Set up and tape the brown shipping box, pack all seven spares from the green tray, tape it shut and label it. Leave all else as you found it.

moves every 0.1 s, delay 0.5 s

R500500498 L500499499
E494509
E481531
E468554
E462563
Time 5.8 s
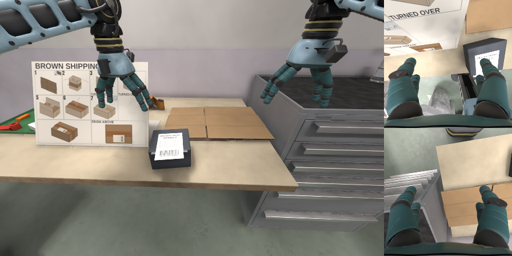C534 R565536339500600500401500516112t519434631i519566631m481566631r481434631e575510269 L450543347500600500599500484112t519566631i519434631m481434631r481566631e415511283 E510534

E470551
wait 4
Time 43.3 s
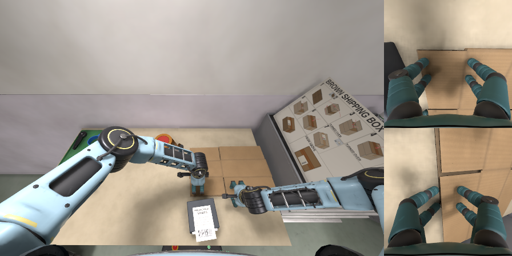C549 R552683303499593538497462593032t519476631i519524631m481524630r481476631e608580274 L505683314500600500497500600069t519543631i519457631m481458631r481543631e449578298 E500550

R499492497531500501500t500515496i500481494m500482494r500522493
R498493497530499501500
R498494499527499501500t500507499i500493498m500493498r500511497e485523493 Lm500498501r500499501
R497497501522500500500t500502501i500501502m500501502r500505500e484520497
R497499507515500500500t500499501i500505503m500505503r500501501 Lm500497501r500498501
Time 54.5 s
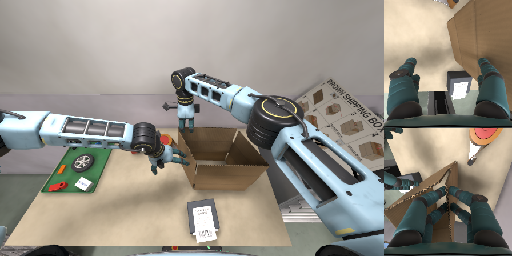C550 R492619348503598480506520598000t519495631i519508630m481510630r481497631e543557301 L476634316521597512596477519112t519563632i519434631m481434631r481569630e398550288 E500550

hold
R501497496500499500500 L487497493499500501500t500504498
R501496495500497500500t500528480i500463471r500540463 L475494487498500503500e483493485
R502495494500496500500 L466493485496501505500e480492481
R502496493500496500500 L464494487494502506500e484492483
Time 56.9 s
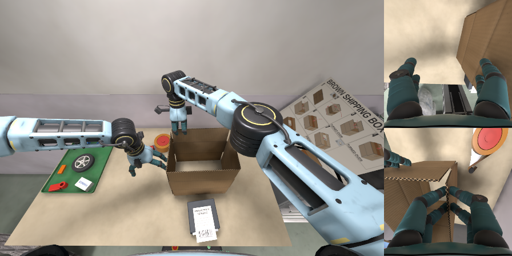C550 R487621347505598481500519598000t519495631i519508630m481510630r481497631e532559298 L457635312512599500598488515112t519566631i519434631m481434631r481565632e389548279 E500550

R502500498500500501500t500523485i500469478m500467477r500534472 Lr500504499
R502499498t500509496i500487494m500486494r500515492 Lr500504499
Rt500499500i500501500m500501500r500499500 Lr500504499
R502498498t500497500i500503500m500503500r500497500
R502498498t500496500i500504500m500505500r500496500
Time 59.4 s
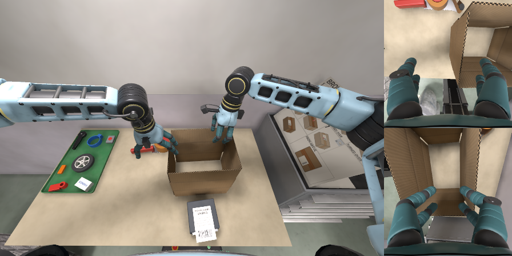C550 R528609333485599494499506600042t519471631i519529631m481529631r481471631e594552294 L469608317505600505599494509112t519566631i519434631m481434631r481566631e396536284 E500550

hold
hold
L498500499
R501500498
hold
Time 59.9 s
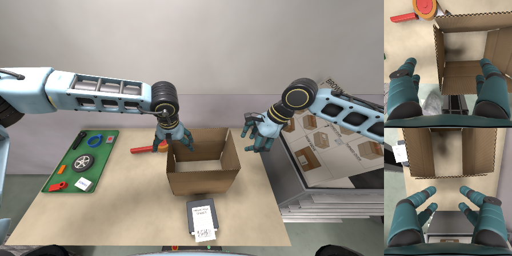C549 R552608324474596500499500600042t519471631i519529631m481529631r481471631e617554269 L482609323499600510600501501112t519566631i519434631m481434631r481566631e410535294 E500550

R502500498
R501500498
hold
hold
hold
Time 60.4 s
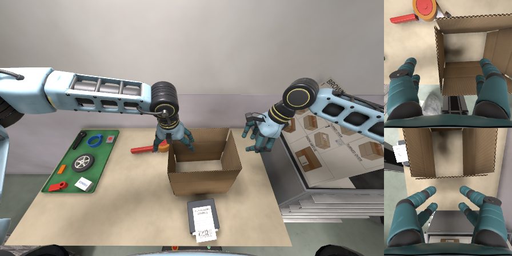C550 R553607324474597499499500600042t519471631i519529631m481529631r481471631e619554268 L482609323500599511600500501112t519566631i519434631m481434631r481566631e412535294 E500550

hold
hold
hold
R498499498500499500500e499506501
R497499498e498513502
Re498520501
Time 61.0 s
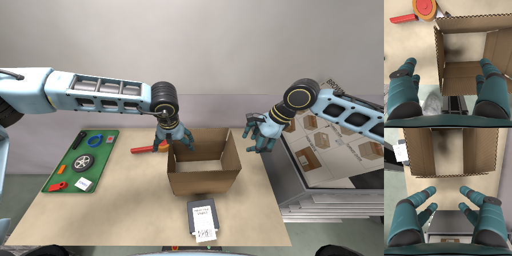C550 R553608324474597499499500600042t519471631i519529631m481529631r481471631e619554267 L482609323500599511600500501112t519566631i519434631m481434631r481566632e411535294 E500550

R498500499501501500500
Re498513501
hold
R500499499500500500500
hold
hold
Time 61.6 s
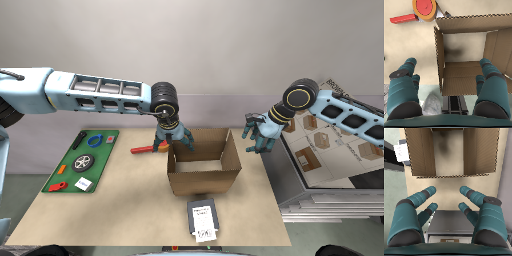C550 R553608324474597499498501600042t519471631i519529631m481529631r481471631e619557268 L482609323500599511600500501112t519566631i519434631m481434631r481566631e411535294 E500550

hold
hold
hold
R497499499
hold
R497499499
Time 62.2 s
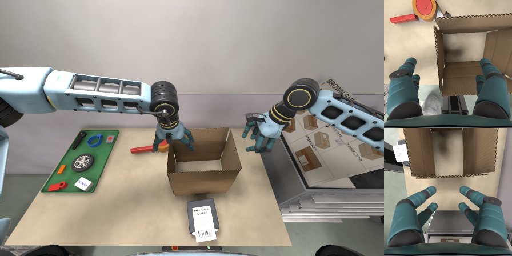C550 R553607324474597500499500600042t519471631i519529631m481529631r481471631e618560267 L482609323500599511600500501112t519566631i519434631m481434631r481566631e411534294 E500550

R498499499
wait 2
R499515505500497500500t500505500i500496500m500495500r500505500 L502514499500497500500
R498530511500494500500 L505529499500495501500e514510509
R495543510i500496500r500505500 L508541500500495501500e517515511
R491545506501497501500t500504500i500496500m500495500r500505500 L510542500e518517511
R487531500501499502500t500504500i500496500m500495500r500505500 L514530500
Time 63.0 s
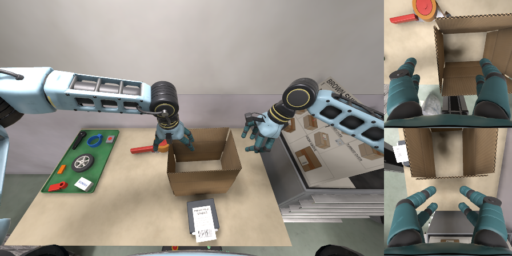C550 R552607324474597500499500600042t519471631i519529631m481529631r481471631e618560268 L482609323500599511600500501112t519566631i519434631m481434631r481566632e411535294 E500550

R483513497501500503500i500496500 L517515498
R481500496501500504500t500502499i500496499m500496499r500505499 L520504498
R480496497500500505500t500511497i500484495m500484495r500517495 L520500499
R477499498500500508500t500518493i500473489m500474488r500527488 L518501499
R475502498500500512500t500514495i500479491m500479491r500520491 L516502500
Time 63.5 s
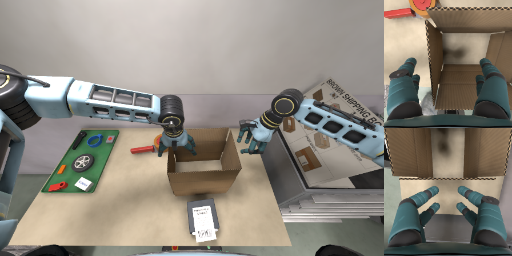C550 R551620327474597498494501600032t519476631i519525631m481524631r481476631e616564271 L485620323498599510600501506112t519566631i519434631m481434631r481566632e416539297 E500550

R474507498499500515500t500491503i500510504m500511504r500488504 L514503500m500502501
R475510497499500518500t500485505 L513503501
R477517497499500522500t501485505 L513503501m500506503
R480523497499500526500t501491503i500512504 L513505503i500504501m500507503
R488527498498500530500t501495502i500509503 L515509504m500509504
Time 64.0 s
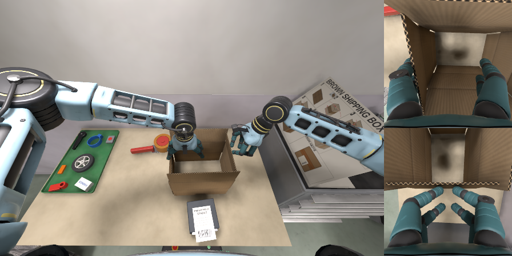C550 R543623327468595498493500600006t518488628i519511627m481509627r481492627e614567273 L493625323498599510600501507112t519566631i519433631m481432630r481566632e424542300 E500550

R496527499498501531500i500508502 L516514506i500506502m500510504
R501521500499501523500t500501500i500503501 L513511504i500506502m500511504
Rt499504499i500498499m500502501 L508507502i500506503m500512505
Ri500496499 Li500506503m500513505
Rr500499500 Lm500513505
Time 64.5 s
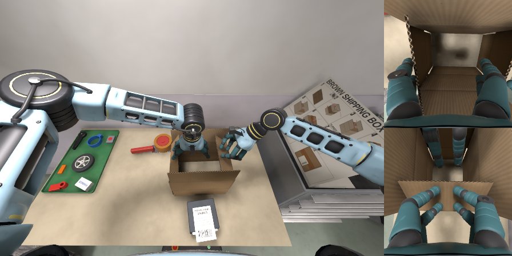C550 R533628326443582496493500600023t519478631i519518630m481519631r481481631e614573271 L499626324498599510600501507112t519566631i519430630m481428629r481566632e430544302 E500550

Li500505502m500513505
R499502499500500500500m500503501r500498501 Lm500513504
Lm500513504
Li500503501
Li500502500m500512504
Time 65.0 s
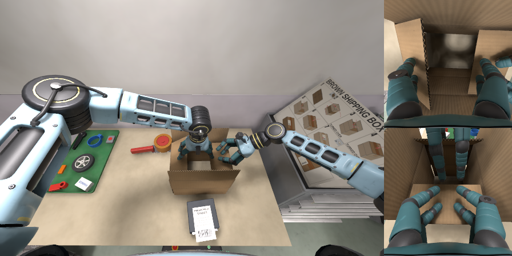C549 R531634326421562495493500600027t518479632i519522632m481519631r481481631e613579267 L503630326498599510600501506112t519566631i519434631m481431630r481566632e435547303 E500550

hold
R500501498500501502500t500506500i500494500m500496501r500504501 L502504501i500501500
R501502497500502504500 L506511503500502499500i500500499
R504499497t500506500m500495500r500505500 L508519504i500499500m500512504
R510493497500502499500t500506500i500494500m500493500r500507500 L507524502
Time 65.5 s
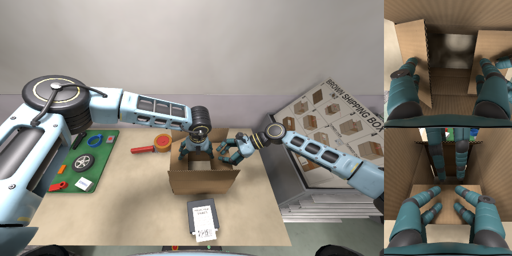C549 R531635326421561495494500600025t518479631i519520631m481519631r481481631e613580266 L503630326498599510600501506112t519566631i519436632m481434631r481566632e435547303 E500550

R520482496501502490500t500506500i500494500m500493499r500507499 L506522501i500498500
R532471491503503478500t500506500i500494500m500493500r500506500 L506514500
R531461483506503468500t500506500i500494500m500494500r500506500 L505507499r500500499
R520455475508504463500t500505500i500494500m500494500r500505500 L504504499
R503452468509504462500t500502499i500497499m500496499 Lm500511503r500502498
